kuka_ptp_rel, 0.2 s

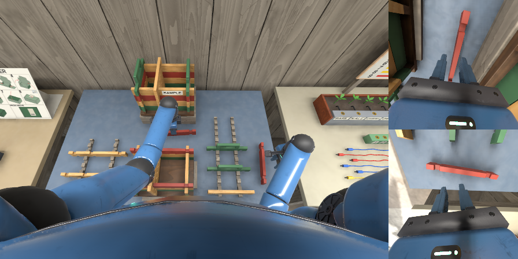R joints 33 -6 107 0 -101 45, 346 -386 120, 0 0 -100, 98 22 0, 29. L joints -13 20 67 0 -88 -74, 544 112 82, 0 1 -100, 100 6 0, 33. Torso joints 800. Base. Head 0 62. Camera 95 0 927, 47 0 -88, 0 -100 0

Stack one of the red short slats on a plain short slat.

R: PTP_REL {A1 -0.03, A2 -0.04, A3 0.07, A4 -0.01, A5 -0.01, A6 0.03}
L: PTP_REL {A1 -0.86, A2 2.00, A3 -4.59, A4 0.01, A5 2.60, A6 0.87}
